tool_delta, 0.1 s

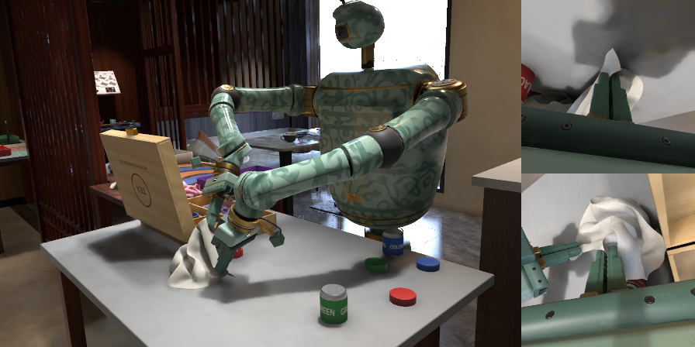R -141 334 1023, -30 77 -57, -59 32 74, 2. L -107 403 913, -42 88 21, -49 -3 -87, 2. Base. Camera 437, -1 21 98, 100 5 0

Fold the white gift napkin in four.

R504487498498499483498 L505502478499499500498 B500500500
